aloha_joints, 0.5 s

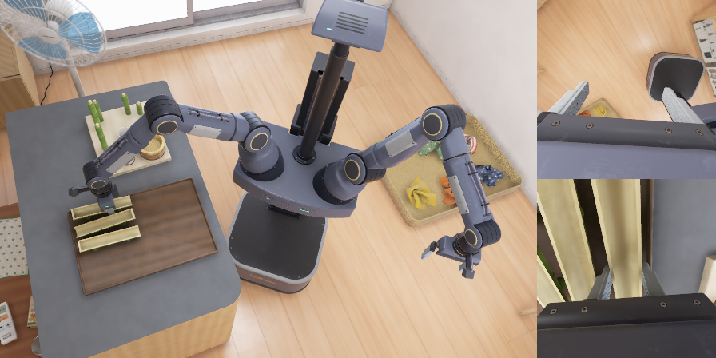R joints 41 41 -17 76 -1 48 1, 372 -607 41, 0 0 -100, -79 -61 0, 41. L joints 40 2 0 95 -16 71 -36, 306 497 275, 0 0 -100, 0 -100 0, 110. Torso joints 536. Camera 938 -37 1509, -51 -4 -86, -27 95 12
[0.703, 0.031, 0.005, 1.661, -0.282, 1.232, -0.633, 1.00, 0.716, 0.722, -0.297, 1.328, -0.023, 0.834, 0.011, 0.37, 0.536]

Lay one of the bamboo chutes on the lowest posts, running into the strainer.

[0.703, 0.031, 0.005, 1.661, -0.282, 1.232, -0.633, 1.00, 0.666, 0.559, -0.323, 1.334, -0.044, 0.989, 0.037, 0.28, 0.536]
